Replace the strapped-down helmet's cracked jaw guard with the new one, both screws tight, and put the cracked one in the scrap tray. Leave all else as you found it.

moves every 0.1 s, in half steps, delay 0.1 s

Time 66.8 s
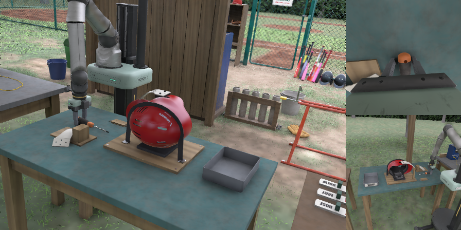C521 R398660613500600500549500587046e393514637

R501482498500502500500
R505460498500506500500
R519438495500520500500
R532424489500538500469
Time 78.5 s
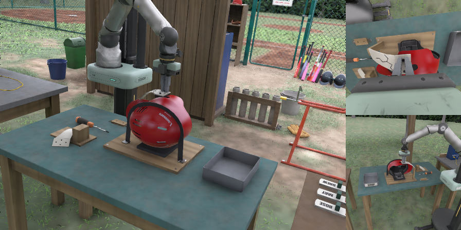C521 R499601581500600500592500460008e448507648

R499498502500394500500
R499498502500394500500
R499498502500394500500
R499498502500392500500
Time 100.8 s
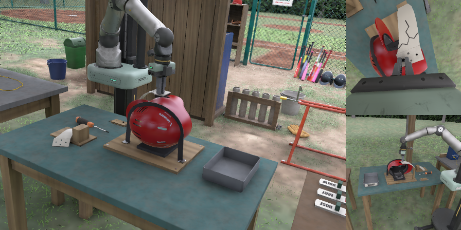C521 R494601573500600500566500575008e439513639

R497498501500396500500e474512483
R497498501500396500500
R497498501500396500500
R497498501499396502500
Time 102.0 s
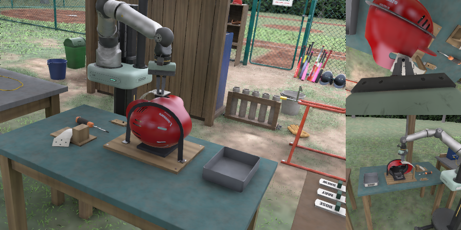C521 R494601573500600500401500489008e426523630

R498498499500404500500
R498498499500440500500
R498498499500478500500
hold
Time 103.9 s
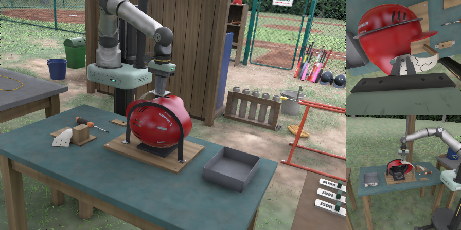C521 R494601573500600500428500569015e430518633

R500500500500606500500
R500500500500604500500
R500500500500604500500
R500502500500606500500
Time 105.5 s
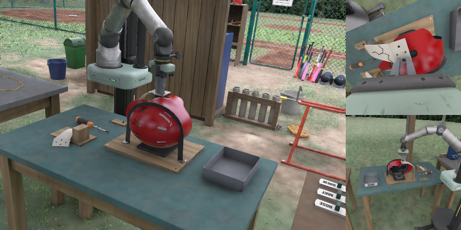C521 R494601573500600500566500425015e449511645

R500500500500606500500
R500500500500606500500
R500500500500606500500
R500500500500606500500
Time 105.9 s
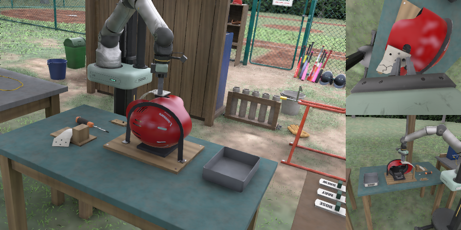C521 R494601573500600500491500400015e454511648

R500502500500606500500
R500502500500590500492
R500500500500516500500
R500500500500436500500
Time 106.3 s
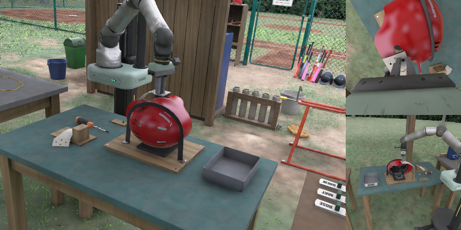C521 R494601573500600500425500434015e459511651

R500500500500400500500
R500500500500394500500
R500500500500394500497
R500500500500394500505
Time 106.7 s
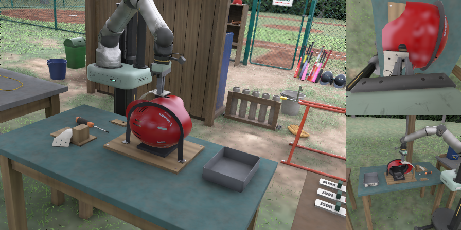C521 R494601573500600500477500403008e455511649

R499500502500394500500
R499500502500394500500
R499500502502394501500
R499500502502394501500
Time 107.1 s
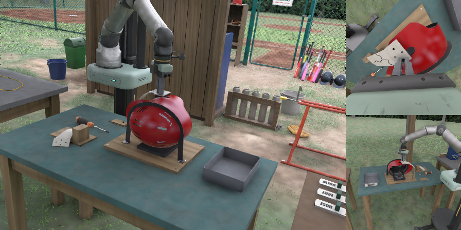C521 R494601573500600499554499416008e450510646

R499498502500394500500
R498498504500394500500
R498498504502394501500
R498498504502394501500
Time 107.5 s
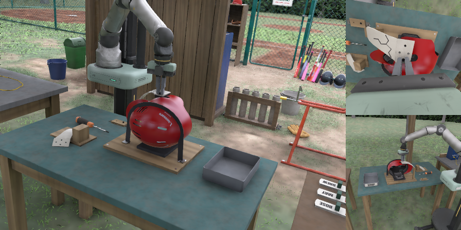C521 R494601573500600499598500481008e445511643

R498498504502394501500
R497498503500394500500
R497498503500394500500e473508482
R497498503501394503500
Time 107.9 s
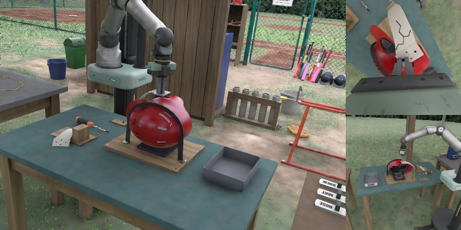C521 R494601573501600499581500558008e441512640

R497498503501394503500
R497498501500394500500
R497498501500394500500
R497498501500396500500
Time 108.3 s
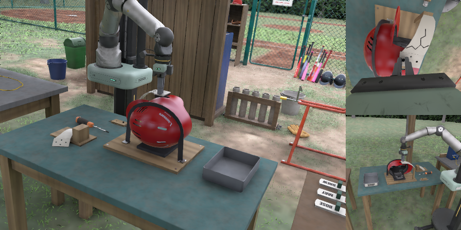C521 R494601573500600500514500599008e435515637

R497498501500394500500
R497498501500394500500
R497498501499394502500
R497498501499394502500
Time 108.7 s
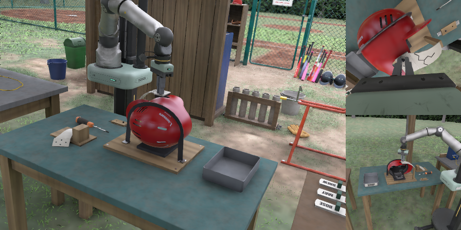C521 R494601573500600500438500579008e431517634

R497498501500394500500e476520484
R497498501500394500500
R497498501500394500500
R497498501500396500500
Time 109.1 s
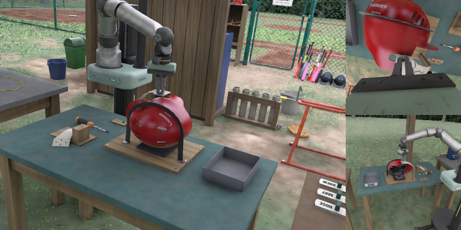C521 R494601573500600500400500509008e427521631

R497498501500394500500
R497498501500400500500
R497498501500440500500
R497498501502480501500
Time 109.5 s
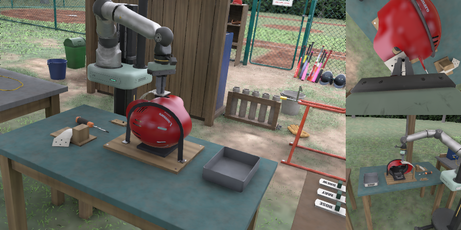C521 R494601573500600500423500436008e424525628

hold
hold
R497500501499546502510
R497500501499590502507
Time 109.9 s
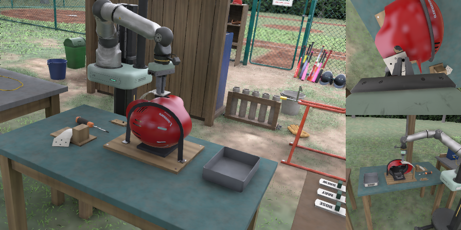C521 R494601573501600500429501429008e424526628

R499498502500606500500e513482510
R500500500502608501500
R500502500502608501500
R502500501500606500500
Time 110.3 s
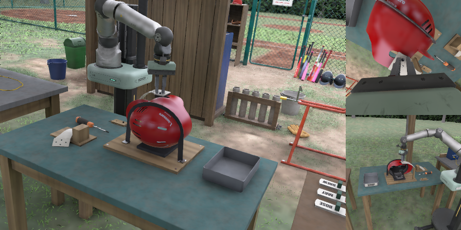C521 R494601573500600500400500495015e426522630

R500500500500606500500
R500500500500606500500
R500500500500606500500
R500500500500606500500
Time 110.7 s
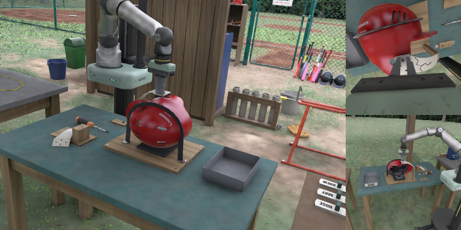C521 R494601573500600500428500569015e430518633

R500500500502606501500e516492509
R500500500502606501500
R498500499500606500500
R502500501500606500500
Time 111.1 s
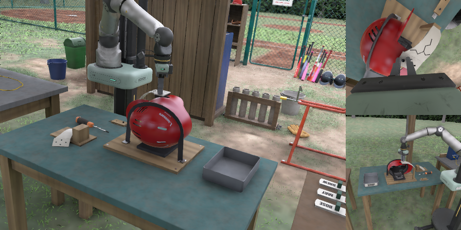C521 R494601573500600500500500600015e434515636

R500500500500606500500
R500500500500606500500
R500500500500606500500
R500500500502606501500
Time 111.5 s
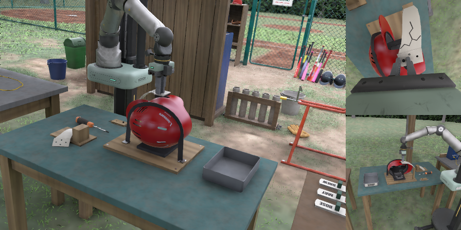C521 R494601573500600500572500569015e439513639

R500500500502606501500
R500500500500606500500
R500500500500606500500
R500500500500606500500
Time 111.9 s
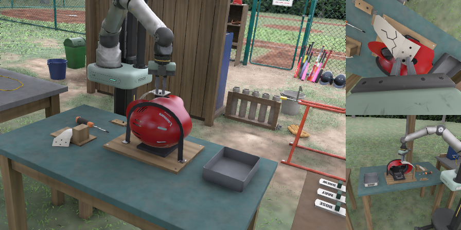C521 R494601573500600500600500495015e444511642

R500500500500606500500
R500500500500606500500
R500500500500606500500
R500500500500606500500
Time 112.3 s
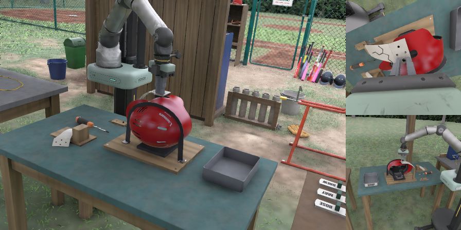C521 R494601573500600500565500424015e450511645

R500500500500606500500
R500500500500606500500
R500502500500604500500
R500502500500604500500
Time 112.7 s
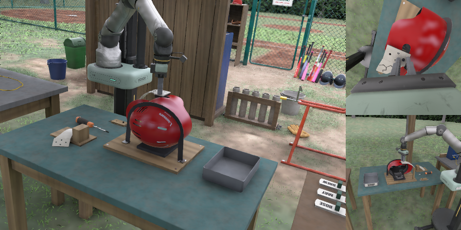C521 R494601573500600500490500400015e455510648

R500500500500606500500
R500500500500592500492
R500500500500516500500
R500500500500436500500
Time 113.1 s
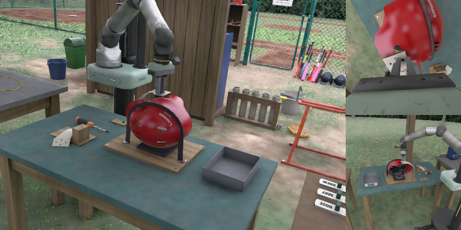C521 R494601573500600500424500435013e460511651

R500500500500400500500e472496484
R500500500500394500500
R500500500500394500497
R500500500500394500505
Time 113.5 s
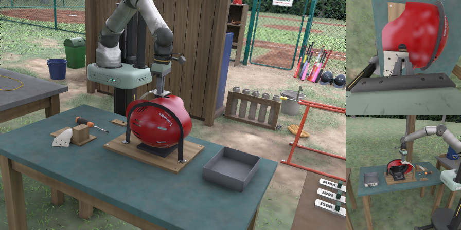C521 R494601573500600500476500403008e455511648

R499500502500394500500
R499500502500394500500
R499500502500394500500
R499500502502394501500
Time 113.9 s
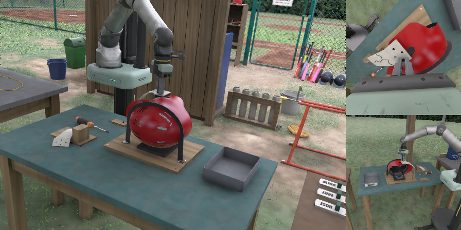C521 R494601573500600499554500416008e450510646

R499500502502394501500
R498500504500394500500
R498500504500394500500
R498500504502394501500
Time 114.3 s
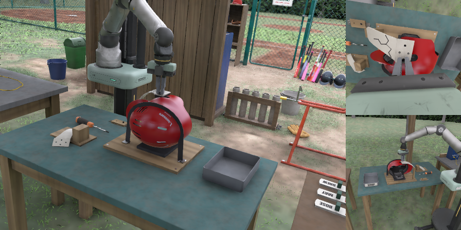C521 R494601573500600499598500481008e445511643

R498500504502394501500
R497500503502394501500
R497500503500394500500
R497500503499394502500
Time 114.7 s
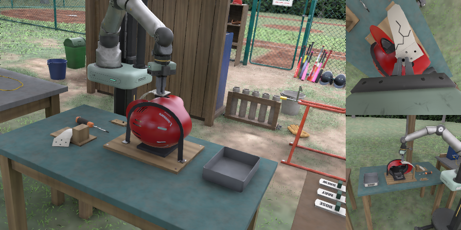C521 R494601573500600500582500558008e440513640

R497500503499394502500
R497500503501394503500
R497500503502394501500e473516481
R496500500502394501500
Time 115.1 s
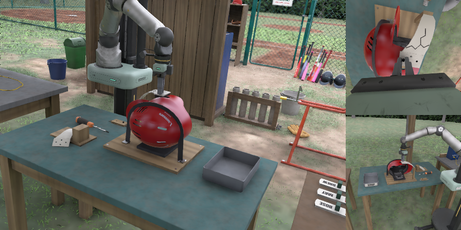C521 R494601573500600499515501599008e436514637

R496500500500394500500
R496500500499394502500
R496500500499394502500
R496500500500396500500
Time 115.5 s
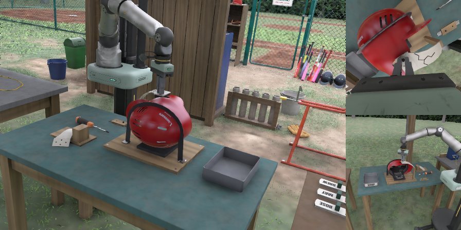C521 R494601573500600500438500579008e431518633

R496498500500396500500
R496498500500394500500
R496498500499394502500
R498498499499394502500
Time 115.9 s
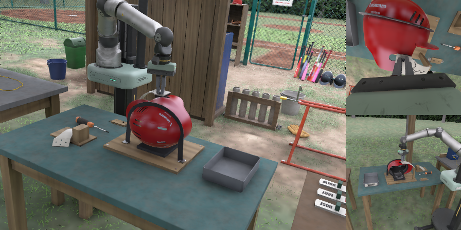C521 R494601573500600500401500510008e427521631

R498498499500394500500e482524486
R498498499500402500500
R498498499500440500500
R498498499500478500500
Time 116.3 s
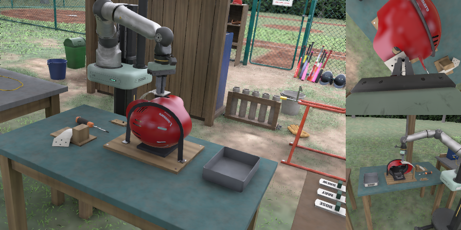C521 R494601573500600500423500437008e424525628

hold
hold
R500500500500500500500
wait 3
R498500499500546500510
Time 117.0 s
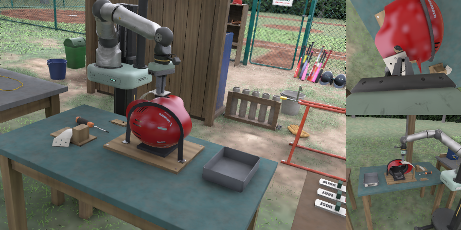C521 R494601573500600500430500429008e423526628

R498500499500590500507
R499500502500604500500
R502498501500604500500
R500500500502604501500
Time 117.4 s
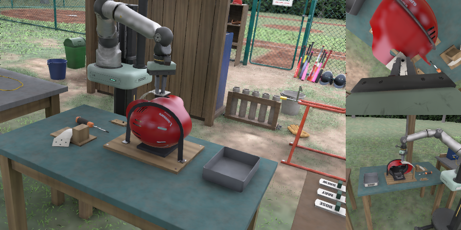C521 R494601573500600500403500475015e425523630

R500500500502602501500
R500500500500602500500
R500498500500604500500e513486510
R500500500502604501500
